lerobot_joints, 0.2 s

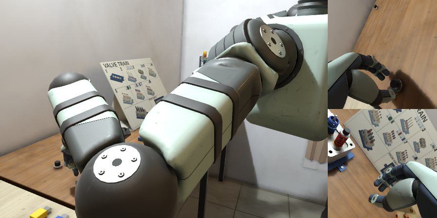R joints 134 49 42 112 35 -3 -58, 520 -206 156, 0 0 -100, 87 50 0, 15, tips 12 26 105, 20 53 105, 6 53 105, -9 34 55. L joints 144 118 42 127 67 21 -88, 366 394 37, 0 0 -100, -99 11 0, 26, tips 13 -20 104, 20 -58 105, 5 -59 105, -8 -34 55. Torso joints 714. Base. Camera -137 584 350, 72 -64 -27, -66 -75 3
{"right_j1.pos": 133.9, "right_j2.pos": 48.8, "right_j3.pos": 41.7, "right_j4.pos": 111.6, "right_j5.pos": 35.2, "right_j6.pos": -2.7, "right_j7.pos": -58.2, "right_grip.pos": 18, "right_thumb_x.pos": 12.3, "right_thumb_y.pos": 25.8, "right_thumb_z.pos": 104.7, "right_index_x.pos": 19.9, "right_index_y.pos": 53.1, "right_index_z.pos": 105.3, "right_middle_x.pos": 5.5, "right_middle_y.pos": 53.2, "right_middle_z.pos": 105.3, "right_ring_x.pos": -8.5, "right_ring_y.pos": 33.6, "right_ring_z.pos": 55.3, "left_j1.pos": 144.2, "left_j2.pos": 117.6, "left_j3.pos": 42.3, "left_j4.pos": 126.5, "left_j5.pos": 67.2, "left_j6.pos": 21.3, "left_j7.pos": -88.1, "left_grip.pos": 32, "left_thumb_x.pos": 12.5, "left_thumb_y.pos": -20.2, "left_thumb_z.pos": 104.1, "left_index_x.pos": 19.6, "left_index_y.pos": -57.9, "left_index_z.pos": 105.3, "left_middle_x.pos": 5.3, "left_middle_y.pos": -58.9, "left_middle_z.pos": 104.8, "left_ring_x.pos": -8.4, "left_ring_y.pos": -34.0, "left_ring_z.pos": 55.2, "t1.pos": 714.5, "forward.pos": 0.0, "left.pos": 0.0, "turn_left.pos": 0.0}

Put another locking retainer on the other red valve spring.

{"right_j1.pos": 133.9, "right_j2.pos": 48.8, "right_j3.pos": 41.7, "right_j4.pos": 111.6, "right_j5.pos": 35.2, "right_j6.pos": -2.7, "right_j7.pos": -58.2, "right_grip.pos": 19, "right_thumb_x.pos": 12.4, "right_thumb_y.pos": 25.6, "right_thumb_z.pos": 104.7, "right_index_x.pos": 19.9, "right_index_y.pos": 53.6, "right_index_z.pos": 105.4, "right_middle_x.pos": 5.5, "right_middle_y.pos": 53.3, "right_middle_z.pos": 105.3, "right_ring_x.pos": -8.5, "right_ring_y.pos": 33.7, "right_ring_z.pos": 55.2, "left_j1.pos": 143.8, "left_j2.pos": 118.9, "left_j3.pos": 39.5, "left_j4.pos": 125.2, "left_j5.pos": 63.8, "left_j6.pos": 22.7, "left_j7.pos": -91.6, "left_grip.pos": 32, "left_thumb_x.pos": 12.6, "left_thumb_y.pos": -20.1, "left_thumb_z.pos": 104.1, "left_index_x.pos": 19.6, "left_index_y.pos": -57.8, "left_index_z.pos": 105.3, "left_middle_x.pos": 5.3, "left_middle_y.pos": -58.6, "left_middle_z.pos": 104.8, "left_ring_x.pos": -8.4, "left_ring_y.pos": -33.9, "left_ring_z.pos": 55.1, "t1.pos": 714.5, "forward.pos": 0.0, "left.pos": 0.0, "turn_left.pos": 0.0}
